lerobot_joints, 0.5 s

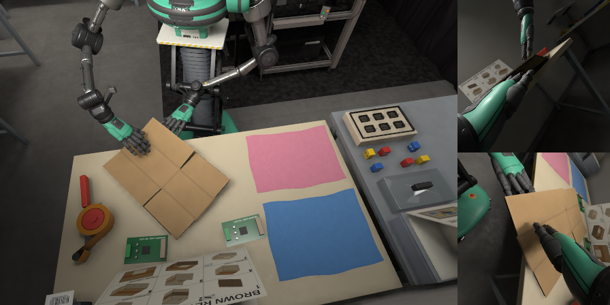R joints 26 40 -35 94 60 -72 -58, 459 -205 838, 12 -25 -96, 17 96 -23, 29, tips 56 104 74, 27 143 97, 4 153 103, -18 145 97, -39 121 88. L joints 2 25 -67 98 -65 -44 90, 332 -41 759, 49 -18 -85, -80 30 -52, 29, tips 56 -104 74, 27 -144 96, 1 -152 101, -18 -145 98, -39 -121 88. Torso joints 341. Base. Camera 965 290 1711, -51 -7 -86, -14 99 0
{"right_j1.pos": 25.8, "right_j2.pos": 40.3, "right_j3.pos": -34.8, "right_j4.pos": 94.2, "right_j5.pos": 60.2, "right_j6.pos": -71.7, "right_j7.pos": -57.5, "right_grip.pos": 30, "right_thumb_x.pos": 56.0, "right_thumb_y.pos": 103.8, "right_thumb_z.pos": 74.4, "right_index_x.pos": 26.6, "right_index_y.pos": 143.2, "right_index_z.pos": 96.8, "right_middle_x.pos": 4.4, "right_middle_y.pos": 152.6, "right_middle_z.pos": 102.7, "right_ring_x.pos": -17.6, "right_ring_y.pos": 145.2, "right_ring_z.pos": 97.1, "right_little_x.pos": -39.5, "right_little_y.pos": 120.7, "right_little_z.pos": 88.1, "left_j1.pos": 1.9, "left_j2.pos": 25.1, "left_j3.pos": -66.9, "left_j4.pos": 97.6, "left_j5.pos": -65.3, "left_j6.pos": -43.7, "left_j7.pos": 89.8, "left_grip.pos": 30, "left_thumb_x.pos": 55.8, "left_thumb_y.pos": -104.1, "left_thumb_z.pos": 74.1, "left_index_x.pos": 26.9, "left_index_y.pos": -144.3, "left_index_z.pos": 96.1, "left_middle_x.pos": 1.0, "left_middle_y.pos": -151.8, "left_middle_z.pos": 101.4, "left_ring_x.pos": -18.0, "left_ring_y.pos": -144.7, "left_ring_z.pos": 97.7, "left_little_x.pos": -39.5, "left_little_y.pos": -120.6, "left_little_z.pos": 88.2, "t1.pos": 340.6, "forward.pos": 0.0, "left.pos": 0.0, "turn_left.pos": 0.0}

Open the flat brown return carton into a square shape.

{"right_j1.pos": 26.9, "right_j2.pos": 39.6, "right_j3.pos": -37.0, "right_j4.pos": 93.1, "right_j5.pos": 57.6, "right_j6.pos": -73.5, "right_j7.pos": -56.9, "right_grip.pos": 15, "right_thumb_x.pos": 56.1, "right_thumb_y.pos": 104.1, "right_thumb_z.pos": 74.6, "right_index_x.pos": 27.3, "right_index_y.pos": 142.6, "right_index_z.pos": 97.1, "right_middle_x.pos": 11.9, "right_middle_y.pos": 138.3, "right_middle_z.pos": 115.2, "right_ring_x.pos": -17.7, "right_ring_y.pos": 145.2, "right_ring_z.pos": 97.1, "right_little_x.pos": -40.2, "right_little_y.pos": 122.4, "right_little_z.pos": 85.4, "left_j1.pos": 1.8, "left_j2.pos": 25.1, "left_j3.pos": -67.0, "left_j4.pos": 97.8, "left_j5.pos": -67.0, "left_j6.pos": -44.0, "left_j7.pos": 90.7, "left_grip.pos": 36, "left_thumb_x.pos": 55.3, "left_thumb_y.pos": -103.4, "left_thumb_z.pos": 74.3, "left_index_x.pos": 26.8, "left_index_y.pos": -143.5, "left_index_z.pos": 96.3, "left_middle_x.pos": 4.5, "left_middle_y.pos": -163.7, "left_middle_z.pos": 84.0, "left_ring_x.pos": -18.0, "left_ring_y.pos": -144.8, "left_ring_z.pos": 97.6, "left_little_x.pos": -40.3, "left_little_y.pos": -123.2, "left_little_z.pos": 84.7, "t1.pos": 340.4, "forward.pos": -0.1, "left.pos": 0.0, "turn_left.pos": 0.0}
